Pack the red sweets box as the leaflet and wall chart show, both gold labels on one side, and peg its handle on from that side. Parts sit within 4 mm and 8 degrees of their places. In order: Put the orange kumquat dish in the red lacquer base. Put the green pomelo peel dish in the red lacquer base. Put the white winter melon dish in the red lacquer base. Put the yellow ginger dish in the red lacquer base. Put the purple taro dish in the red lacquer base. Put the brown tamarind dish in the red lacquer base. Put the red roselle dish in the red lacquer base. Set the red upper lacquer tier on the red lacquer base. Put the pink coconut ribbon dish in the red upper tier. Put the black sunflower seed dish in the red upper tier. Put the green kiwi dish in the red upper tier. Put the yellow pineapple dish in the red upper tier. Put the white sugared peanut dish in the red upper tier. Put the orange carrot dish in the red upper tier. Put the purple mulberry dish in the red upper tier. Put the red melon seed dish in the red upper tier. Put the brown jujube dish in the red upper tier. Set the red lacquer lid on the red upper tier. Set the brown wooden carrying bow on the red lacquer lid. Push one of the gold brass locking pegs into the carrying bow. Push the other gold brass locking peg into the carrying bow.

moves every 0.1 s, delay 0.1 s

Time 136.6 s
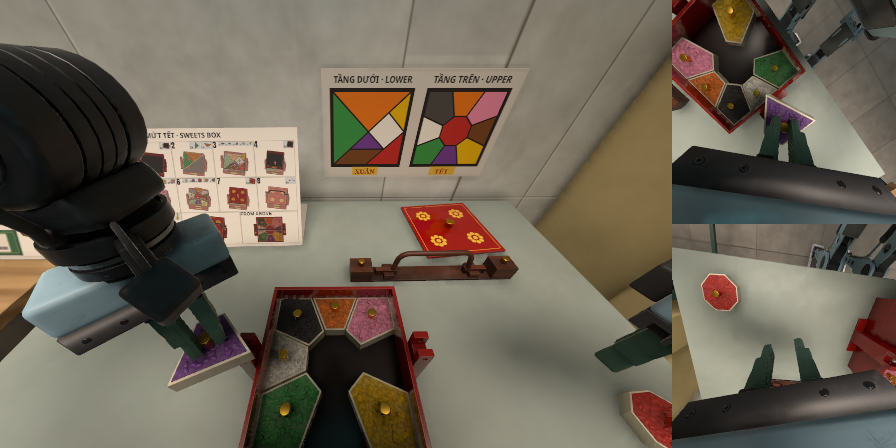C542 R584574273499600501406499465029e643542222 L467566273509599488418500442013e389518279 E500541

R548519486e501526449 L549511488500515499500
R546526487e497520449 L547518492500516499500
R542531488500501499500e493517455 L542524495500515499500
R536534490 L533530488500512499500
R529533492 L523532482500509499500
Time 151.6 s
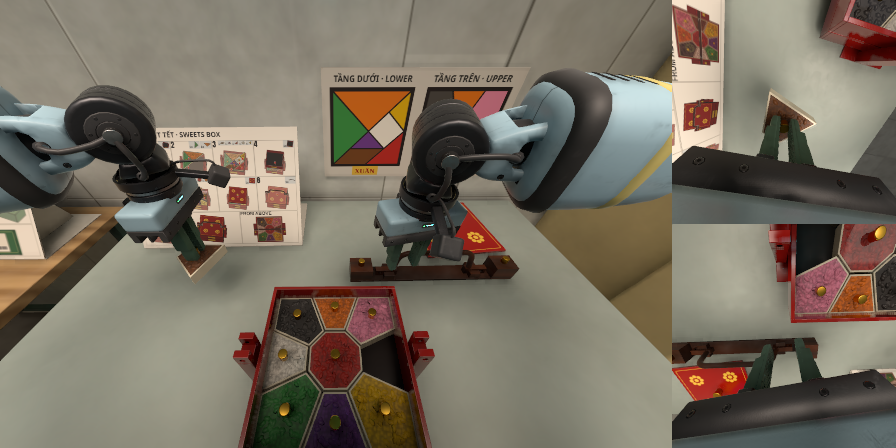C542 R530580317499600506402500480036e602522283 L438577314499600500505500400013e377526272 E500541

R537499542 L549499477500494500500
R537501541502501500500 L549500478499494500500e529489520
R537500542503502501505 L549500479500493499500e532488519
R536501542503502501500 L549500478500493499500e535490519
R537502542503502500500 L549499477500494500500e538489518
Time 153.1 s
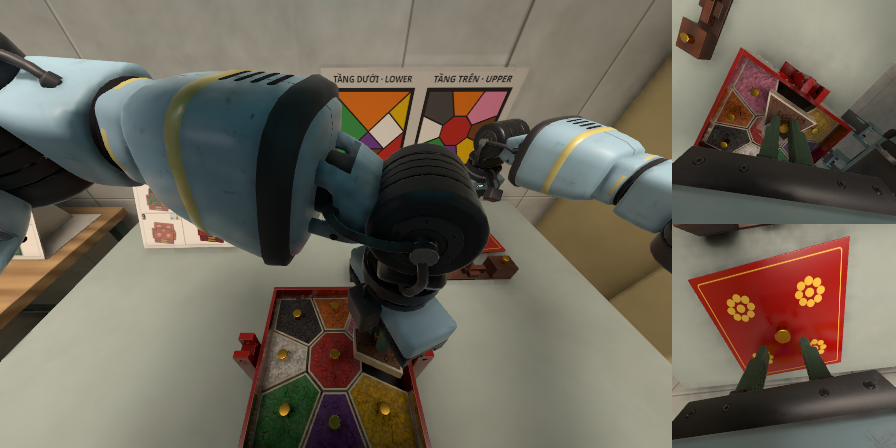C542 R579599372498599516401500488044e597540289 L512581282500600501539501408013e437515292 E500541

L500509501
hold
hold
L499500500
R500500500
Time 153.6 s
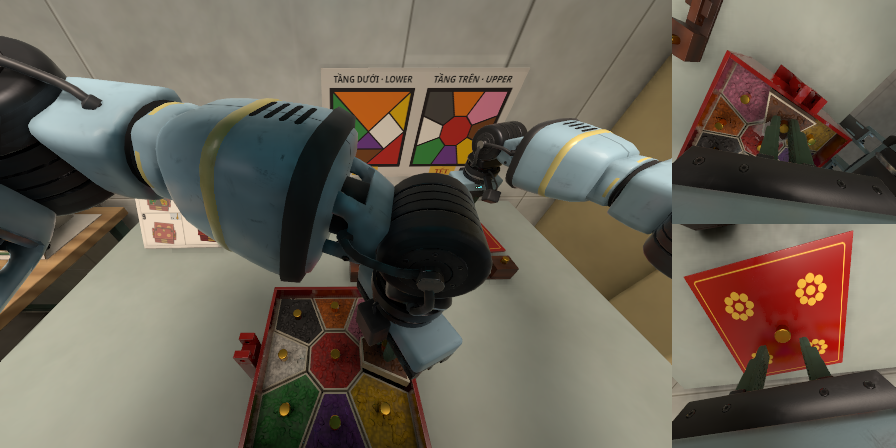C542 R579599373498599516401500488044e597541289 L513585282501600501539501408013e439517292 E500541

L500500500
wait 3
L501500500
L503500499
L503502499
L502503500
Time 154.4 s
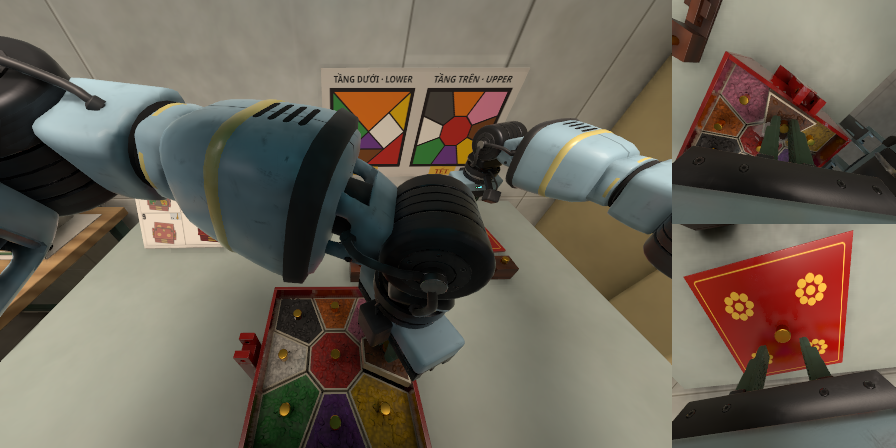C542 R579599373498599516401500488044e597541289 L514586281501600501539501408013e440517292 E500541

L501504500
L501504500500501500500
L500505500
L500505500
L500505500
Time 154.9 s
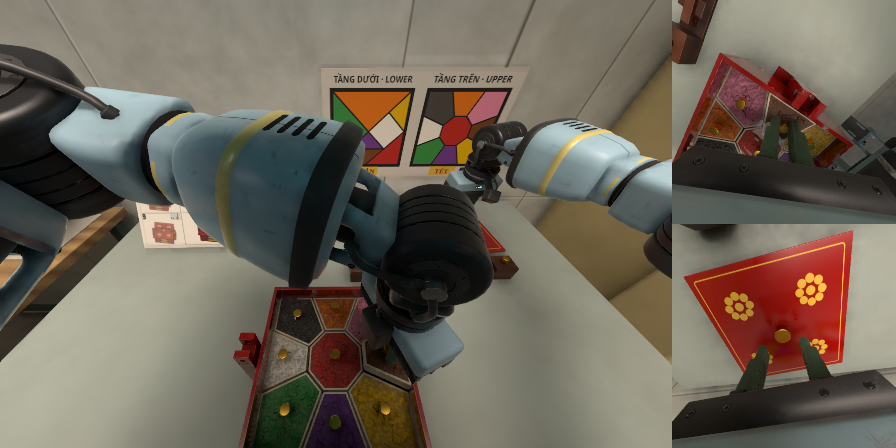C542 R579599373498599516401500488044e597541289 L514588281500600501538501408013e440518293 E500541

L500505500
L500505500
L500505500
L500505500
L500505500
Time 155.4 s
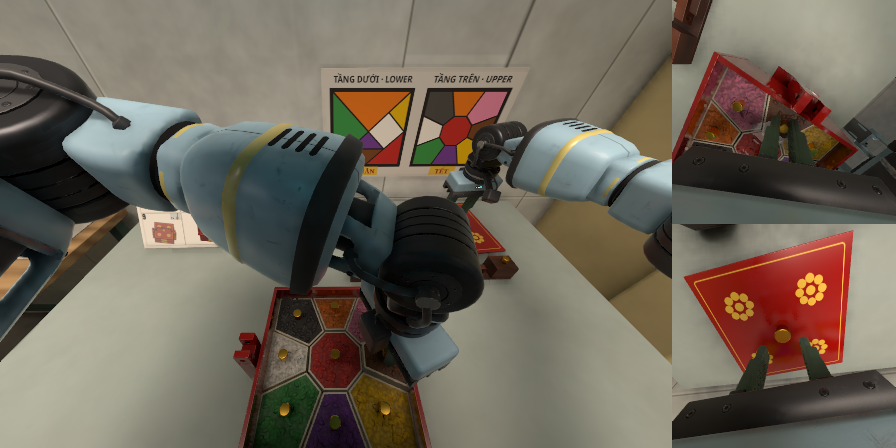C542 R579599373498599516401500488044e597541289 L514591281501600501538501408013e441520293 E500541

L500505500
L500505500
L500503500
hold
L500500500
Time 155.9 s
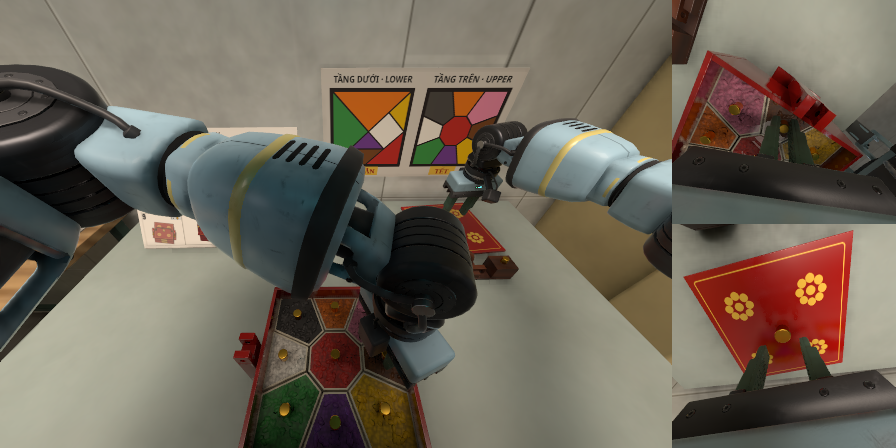C542 R579599373498599516401500488044e597541289 L514593281500600501538501408013e441521294 E500541

hold
hold
hold
L500500500500500500510
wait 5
R500505500
R500510500
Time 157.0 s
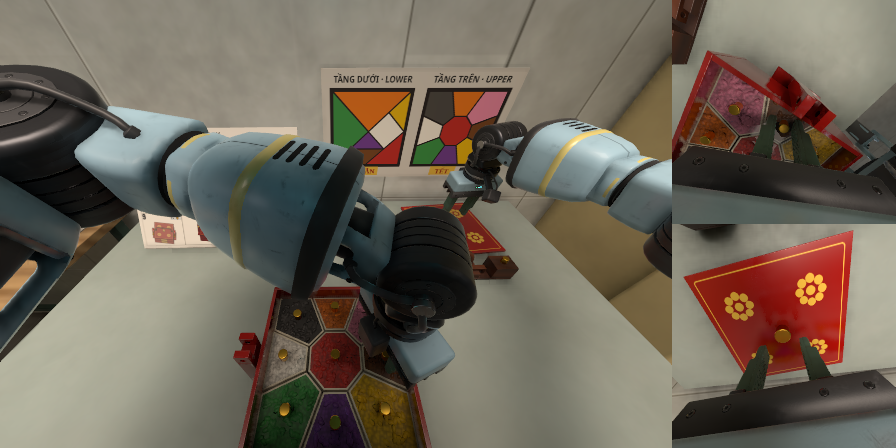C542 R579600373498599516401500488044e597541289 L514593281501600501538501408023e441521294 E500541

R500518500
R500522500500501500500
R500520500
R500514500
hold
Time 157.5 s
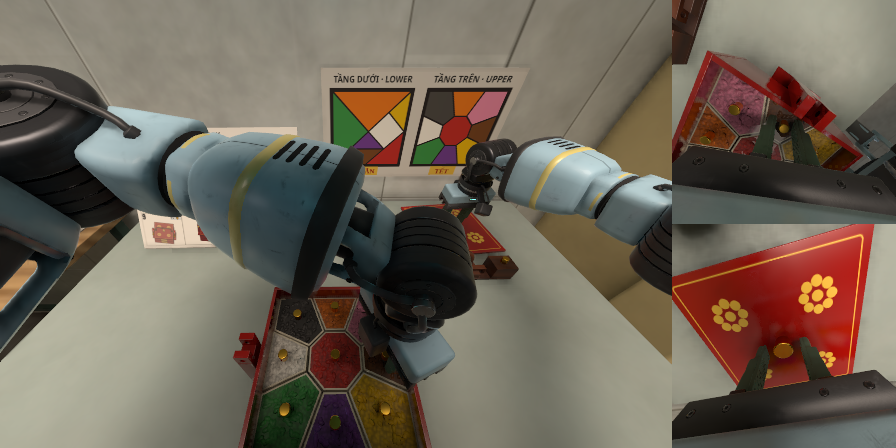C542 R579609373498599516401500489044e596546289 L514593281500600501538501408023e441521294 E500541

R500502500
hold
R500500500500500500460
R500500500500500500460
R500500500500500500466
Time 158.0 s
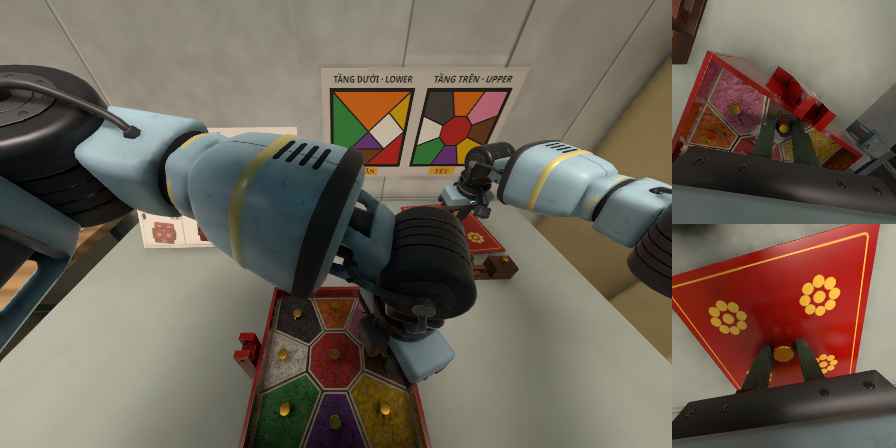C542 R579610373498599516401500489026e596546289 L514593281500600501538501408023e441521294 E500541

hold
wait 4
R500495500 L500493500
R500488500 L498485500
R500475501 L489474502
R500464500 L477467504
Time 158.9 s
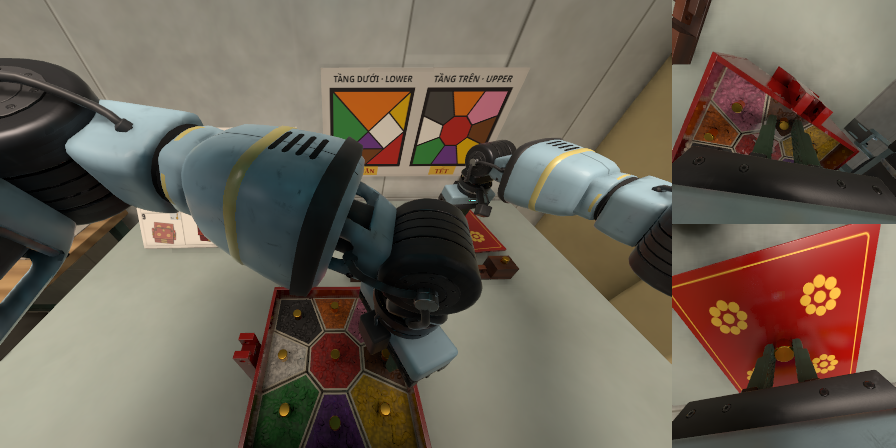C542 R579607373498599516401500489025e596544289 L513589281500600501538501408023e438518293 E500541

R499452499 L464468506
R497447497 L455474507e453486491
R491446490 L449481508
R484453481e510471489 L446488509500500501500
R475465471500501500500 L444494510
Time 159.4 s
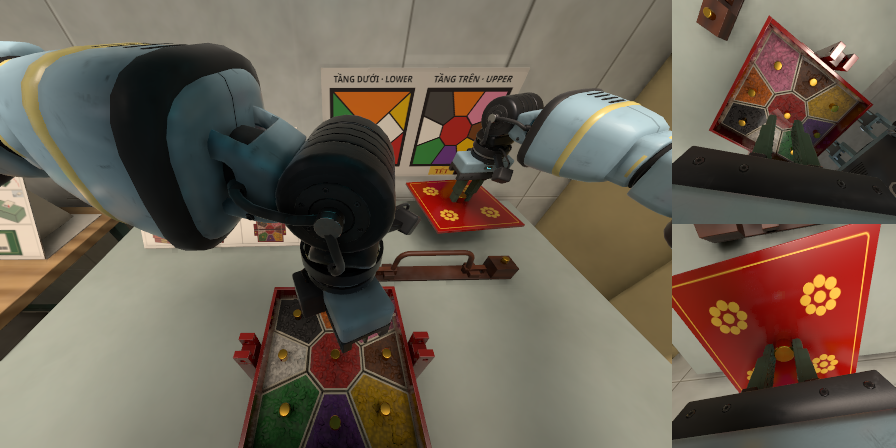C542 R576581370498599516401500489025e599530286 L491575285501600501538501408023e412513288 E500541

R467480463 L445498509500500501503
R464490459500501500500 L445500509
R463494458500502500500 L444501510499500501503e448510474
R462496458 L445501510
R461496457499501501500 L445500509
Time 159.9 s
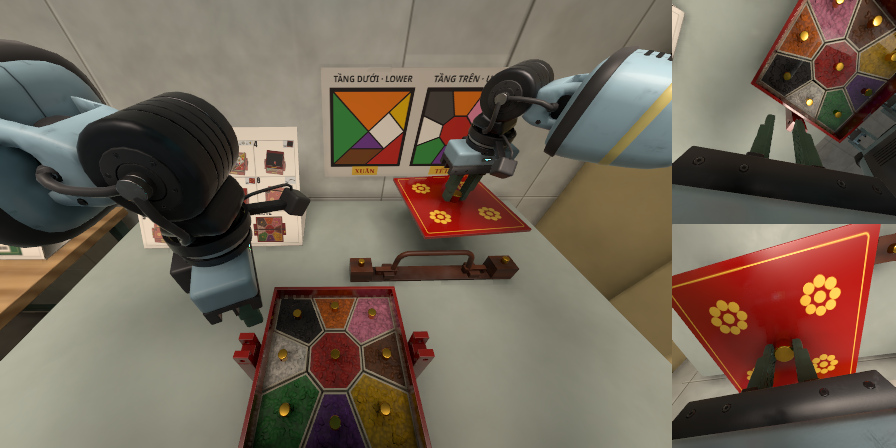C542 R558573350499598517400501492025e607524280 L461574290500600500538500408026e384519275 E500541

R462497457499501501500 L445500509
R462497457 L444499510
R461498457500501500500e492489501 L445500510500500501503e465514463
R461498458500502500500e488487503 L445500510e471513463
R461499457e485488505 L444500510e475515464
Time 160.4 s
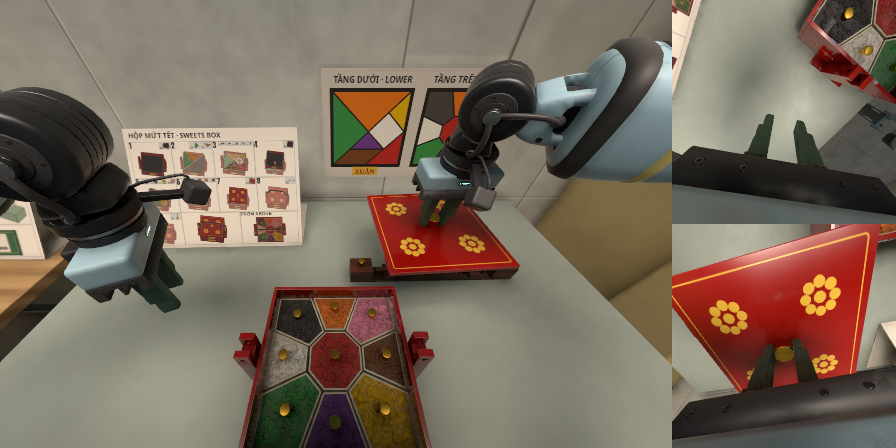C542 R538572327499598518400500494025e604518279 L432574294500600500538500408029e364528256 E500541

R462499458499501500500e483489506 L446501509e478514467
R463499458499501500500e479488508 L449502509
R462499458499502500500e475488509 L454503509
R462499457e471486508 L466506506
R462499458500501501500e468485507 L480506503
